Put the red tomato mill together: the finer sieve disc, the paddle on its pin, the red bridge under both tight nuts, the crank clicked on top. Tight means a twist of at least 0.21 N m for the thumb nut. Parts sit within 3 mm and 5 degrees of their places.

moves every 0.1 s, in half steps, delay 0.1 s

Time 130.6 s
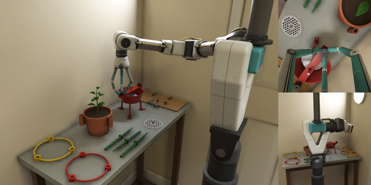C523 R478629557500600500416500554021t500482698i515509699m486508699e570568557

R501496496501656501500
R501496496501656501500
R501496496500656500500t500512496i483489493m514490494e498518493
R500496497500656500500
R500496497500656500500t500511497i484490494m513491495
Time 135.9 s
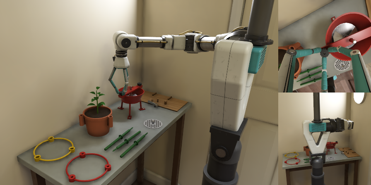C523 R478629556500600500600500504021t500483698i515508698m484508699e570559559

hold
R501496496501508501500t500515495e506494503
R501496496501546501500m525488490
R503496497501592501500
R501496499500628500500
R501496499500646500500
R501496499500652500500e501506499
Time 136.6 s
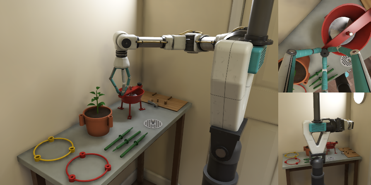C523 R478629556500600500595500468021t500484698i515508698m485509699e571559559

R500496497500656500500
R500494497501656501500i477490491m523486490
R501496496501656501500
R501494496501656501500
R500496497499656501500t500516495i475488490m525486489
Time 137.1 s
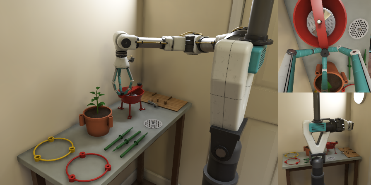C523 R478629556500600500521500402021t500484698i515508698m485508699e570561559

R500494497499656501500t500515495i476490491m523487490e501510499
R500496497500656500500
R500494497500656500500t500517494i472488488m526485488
R500496497500656500500t500520493i469486486m530483486
R500494497500656500500t500522492i466484484m533481484
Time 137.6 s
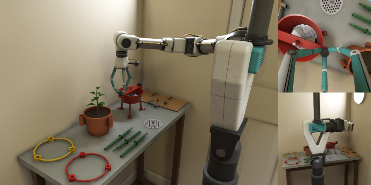C523 R479629556500600500420500440021t500484698i515508699m485508699e570565558

R500494497500656500500e498512496
R500494497500656500500
R500494497501656501500
R500494497501656501500
R500494497500654500500e498514496
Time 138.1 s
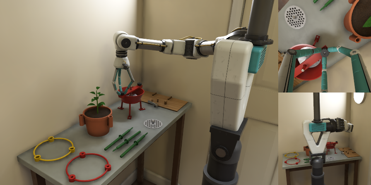C523 R479629556500600500404500529021t500484698i515508698m485508699e570567557

R500494497500640500500
R501494499500622500500t500519493i470488487m529485487
R501494499500602500500t500521492i468487485m531483485
R501494499500586500500t500523492i466486484m533482484
R501494499500570500500
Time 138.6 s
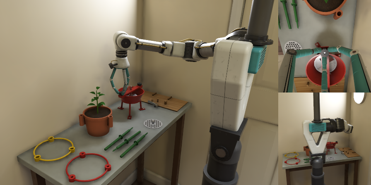C523 R479629556500600500464500593021t500484698i515508698m485508699e570570556

R500494497501558501500i465486484
R500494497501548501500
R499494499501542501500i464488484m531480484
R500494500500528500500
hold
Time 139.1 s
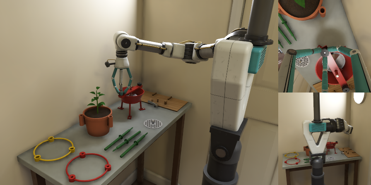C523 R479629556500600500503500600021t500484698i516506698m486509699e570572556

R500494500500508500500i463489484m530479484
hold
hold
Ri463490484m530478484
hold
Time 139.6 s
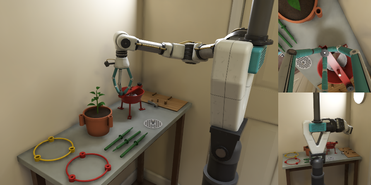C523 R478629556500600500511500599021t500484698i516507698m486509698e569572555

R501494499500510500500
R501494499500518500500
R501494499500526500500i462491484
R501494499500530500500e501496501
R501494499500532500500
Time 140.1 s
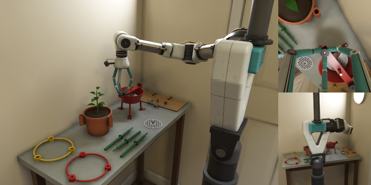C523 R478629556500600500518500598021t500484698i516507698m486509699e569573555

R501494499500534500500
R501494499500534500500
R501494499500532500500t500522492i461492484m529477484
R500494500500524500500
hold
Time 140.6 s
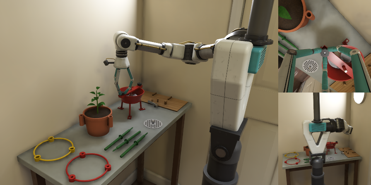C523 R478629556500600500538500592021t500484698i516507699m486509699e569573555

hold
Ri461493483m529475484
hold
R501494499
Rt500516494i473490489m523481489
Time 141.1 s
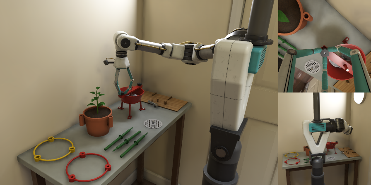C523 R478629556500600500543500590021t500484698i516507698m486509699e569573555

Rt500506498i489498497m508493497
Rt500499500i500501500m499500500
Rt500499500i501502500m499501500
Rt500499500i501502500m498501500
Rt500499500i501502500m498500500
Rt500498500i501501500m498501500
Ri501501500
hold
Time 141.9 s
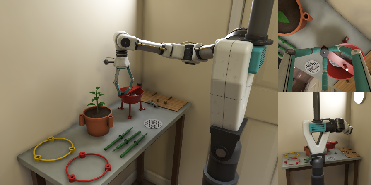C523 R478629556500600500544500590029t500479698i519509699m482511699e569573555

Rt500499500i502502500m498501500
Rt500498501
Rt500498501i502502500m498500500
Rt500498501
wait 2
R500498497503476500500
R500498497503454500500t500502500i498500500m502499500
R500498497500454500500t500504500i496499500m504498500
R501496499500470500500t500504500
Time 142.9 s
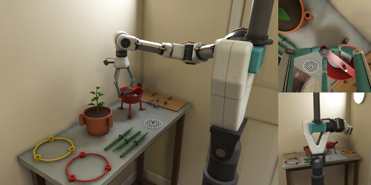C523 R478629556500600500535500593035t500477699i521512699m480512699e569573555

R501496499500488500500t500504500i497498500m504498500
R503496497500498500500t500504500i497498500m504498500
R501496496500502500500t500499500m500500501
R500498497500504500500t500504499i497498499m505497498
R500498497500514500500t500512496i487492495m516491494
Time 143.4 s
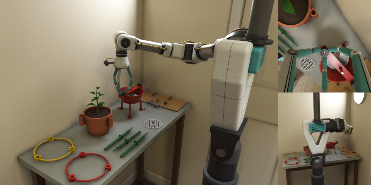C523 R478629556500600500524500597026t500481700i516510699m483510700e569572555

R500498497500524500500t500517494i480489492m521488491
R500496497500532500500t500519493i478488491m524486490
R501496499500534500500i477488491
R501496499501534501500t500518494i475488490m524484489
R501496499501532501500t500521492i471488487m526481487
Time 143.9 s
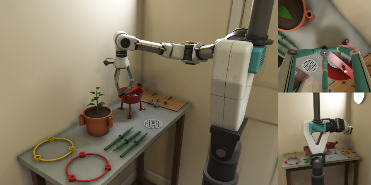C523 R478629556500600500537500593022t500483698i516507698m486510699e569573555

R499496499501530501500t500524491i466487486m528479486
R500496500500528500500t500525490i464488484m529477485
R500496500500520500500i463489484m528476485
Ri462490484m527475485
Ri462492485m526474485
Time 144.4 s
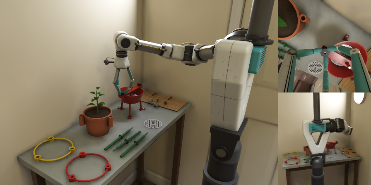C523 R479629556500600500554500584021t500484698i518505698m489512699e569574555

hold
Ri461493485m525473485
hold
Rt500518494i473490490m521482490
Rt500506498i489498497m507493497
Rt500499500i500501500m499500500
Rt500499500i501501500m499500500
Rt500499500i501501500m498500500
Rt500499500i501502500m498500500
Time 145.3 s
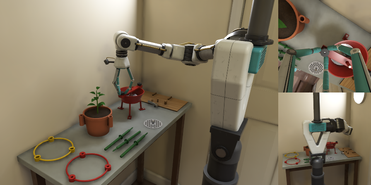C523 R479629556500600500556500583026t500481698i519505699m487513699e569574555

Rt500498500i502502500m497501500
Rt500498499m498501500
Rt500499499
Rt500499500i500502500m497500500
R501494496t500499501i500503500m496499500
R501474496501500501500t500498501i500504500e500484506
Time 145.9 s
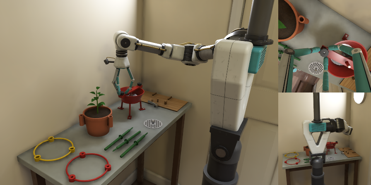C523 R479629557500600500556500583032t500478698i521508699m483514699e569574555

R503452497504494504500m498499500
R513436504513472512500t500499501i500502501
R525434511524450521500
R539442522534430528500m499500500
R551454530541422529500
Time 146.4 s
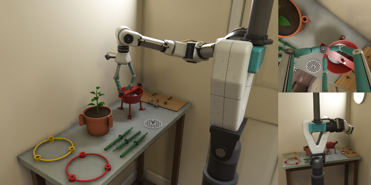C523 R479622558495600505547498588036t500476700i522512700m480513699e573571557

R559466539548418524500
R563478543553416516500t500503500i497499500m501499501
R568486550557412505500t500505500i495497500m503498501
R571494556558406493500t500505500i495497500m504497500
R574500564555400477500t500505500i495497500m505497500
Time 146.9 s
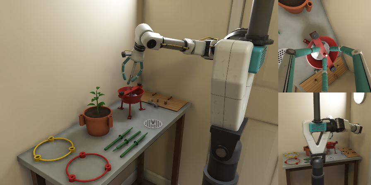C523 R489615567471592527496471596031t500479700i519511700m480512700e598567562

R579510571553394462500t500504499i495498498m505497498
R579520576551392452500t500511496i486492495m514492495e588456498
R579530576548390446500t500500501i500500501m501499500e582458496
R576540574547388445500t500497502i504502502e573464493
R575552570544388442500e565474491
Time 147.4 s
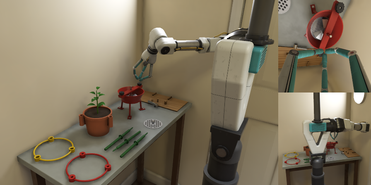C523 R504617582469588537431453555007t500489698i507504697m492505697e617560562

R569562564538390443500e551480492
R561568558529392440500
R548570548512400441500
R536568541498408442500
R524568533486414444500
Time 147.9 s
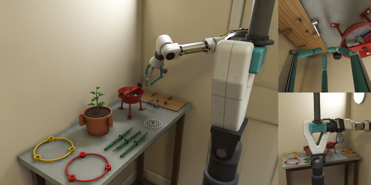C523 R517630595476590536403482482019t500484700i514508700m486508699e625556561

R517568526476418446500
R511566521468420452500
R505566515464424457500
R502564510466434466500
R500558503472446475500
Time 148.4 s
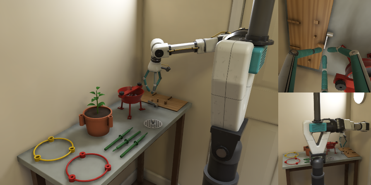C523 R522644599495599513426505433019t500484700i514508700m486508699e613560563

R501540499482464484500
R503520497
hold
hold
R501498499500500500500
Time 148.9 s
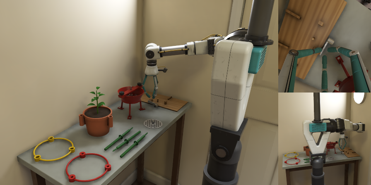C523 R523652599505600499445502417019t500484700i514508700m486508699e603563563

hold
hold
R501516496
R501534496
R503548497499500499500
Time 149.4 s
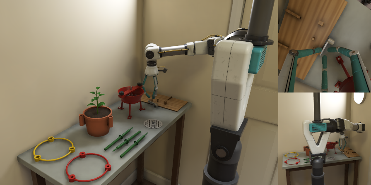C523 R523653599505600499445502417019t500484700i514508700m486508699e602563563

R503550497
R503542497
R501532496t500504499i497499500m502499500
R501520496t500506499i496497500m504498500
Rt500506500i496497500
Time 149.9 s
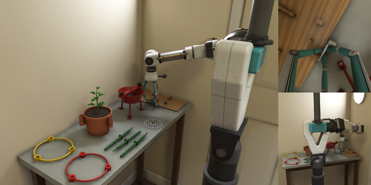C523 R523662599506600498445502417016t500486699i513508700m487507699e601567562

R501504499t500504500i496497500m504498500
Rt500499500i499500500m504498500
Rm504497500
Rm504497500
Rm504497500
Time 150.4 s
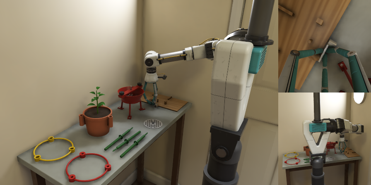C523 R523664599506600498445502417009t500488700i509506700m492505700e600568562

Rm505496500
Rt500505499i495496498m505496498
Rt500513495i484490493m515491492
R501492496t500521491i476486488m523485486
R501464496t500522491i476486488m525484486
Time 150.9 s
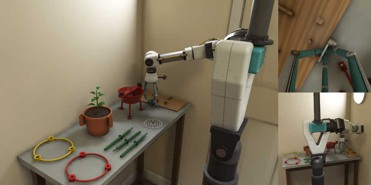C523 R523664599506600498445502417002t500489699i506503698m497504699e600568562

R500430497i476486488e509472505
R500390497t500520492m524483486e513458509
R500362497e516450509
R498344496501498501500e519448509
R494340497506494505500e520452507
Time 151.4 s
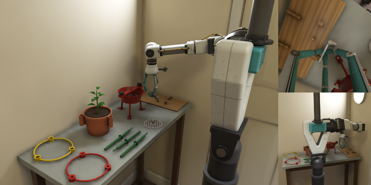C523 R523648599506600499445502417001t500490698i505503698m497504699e603562563

R473358497516480515500e529458504
R450382496530464527500
R434414492540454533500
R431436490547448534500
R432452482551448533500
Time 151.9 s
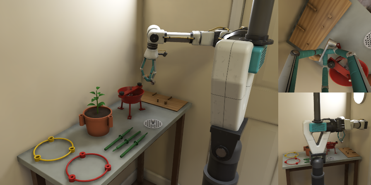C523 R515624600491599514460510409001t500490698i505503698m497504699e609554564

R437462478554448533500
R440468471557448530500
R444474463561450528500
R448478456564452525500
R451482450566456522500
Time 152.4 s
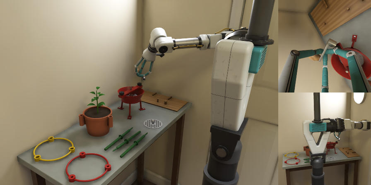C523 R501617599463583542487540409001t500490698i505503698m497504699e618555563

R454484443568458520500
R458488436570462517500
R464492430573464517500
R468496425576468514500
R473500419577472513500
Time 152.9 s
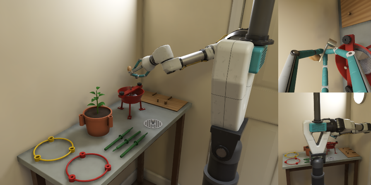C523 R491613590442553561502576435001t500490698i505503698m497504699e621561561

R480508412579476511500
R486518402581482511500e461574487
R493528397579486511500e454578483
R499542411566490511500e454574480
R502550432549492509500
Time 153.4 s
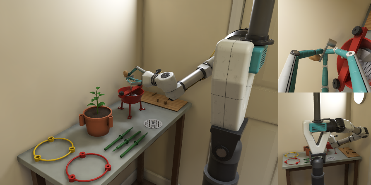C523 R487614574431514571503598483001t500490698i505503698m497504699e615575559

R503540457530496505500
hold
hold
Rm523482486
hold
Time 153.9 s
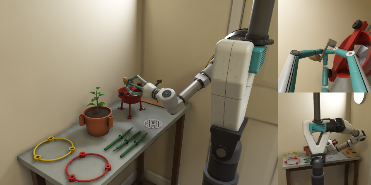C523 R487619567429500570500600500001t500490698i505503698m497504699e610583556

hold
R499504499493496507500
R499508499489492515500
R500510500489492515500
R500508500
R500506500
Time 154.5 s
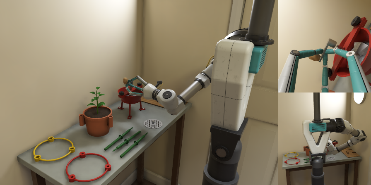C523 R486621567427499568495600496001t500490698i505503698m497504699e611584556

R500504497
R500506497
R500506497499500499500
R500506497494500495500
R500506497492500490500
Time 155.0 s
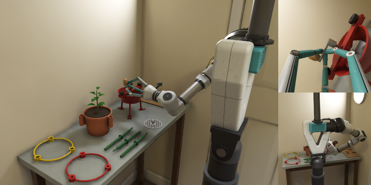C523 R486622567426499567493600494001t500490698i505503698m497504699e611584556

R500508497491500489500
R499508499
R500506497496500496500
R500502497
hold
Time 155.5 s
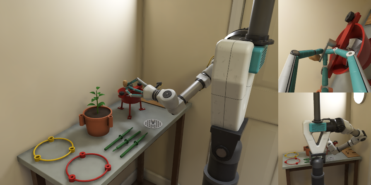C523 R486625567426506567498599490001t500490698i505503698m497504699e611583556

hold
Rt500515494i482489491m517486490
Rt500505498i494496497m506495497
Rt500499500i501500500m499500500
Rt500499500i501501500m499501500
Rt500499500i501501500m499501500
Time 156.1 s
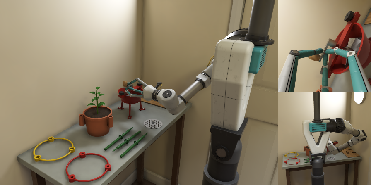C523 R486625567426506567499599489004t500488699i506504698m496505699e611583556

Rt500498500i502500500m498500500
Rt500494500i505502500m493502500
Ri508503501m489504500
Rt500497501i506503501m488503500
Rt500500501m490501500
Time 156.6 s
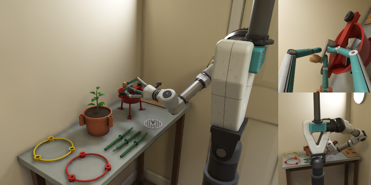C523 R486625567426506567499599489020t500482699i513508699m488510699e611583556

R503496494
R517496481
R538494470497500500500t500496500i504502500m495501500
R567492477482502505500t500493500i507504500m492502500
R583488494461504511500m493502500
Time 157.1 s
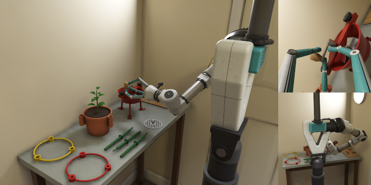C523 R489625565426507567499599488029t500480700i516510699m479512699e613583556

R566482525435510525500
R535474545416516537500m499499500e564430512
R500470554408522536500m501498500
R477468552409524526500m503498500
R472468540418524507500m503495500
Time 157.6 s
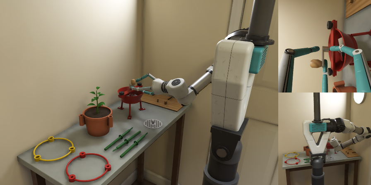C523 R498624571429525566479582446041t500476700i521513699m475519700e625573557

R473466533426522493500m503490500
R477466528432522480500m502478500
R482480514433518472500
R486484504437518468500m501498500
R487486499439518466500m500502500
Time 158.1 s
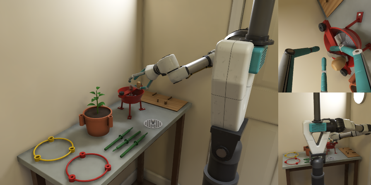C523 R494621577441559555473550418035t500476700i521513699m479510699e624565560

R487488499440520465500
R484488499441522463500
R483488498444526463500
R480488498446528462500
R480488498447530460500e390482506
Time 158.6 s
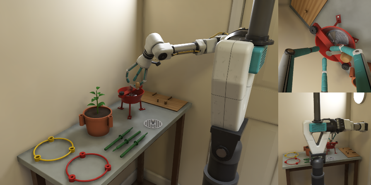C523 R493621577465587533468522408036t500476700i521513699m479512700e611560563

R480488498448532459500e381480501
R479486500450534457500e376482494
R480488498455532457500e376480488
R484490497469522469500e406488488
R491492495482512481500
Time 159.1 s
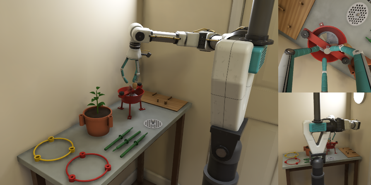C523 R491621576495600505451502413036t500476700i521512699m478512700e588557563

hold
hold
hold
hold
R503496494501544501500
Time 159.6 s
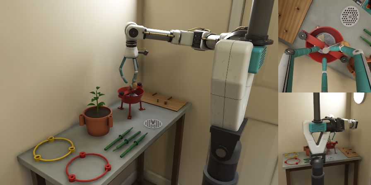C523 R490620575500600500448500414036t500476700i521513699m478512700e581556562

R502494491501586501500
R504494490501622501500
R501496493500636500500
R501502496500642500500e499508499
R501508496500636500500
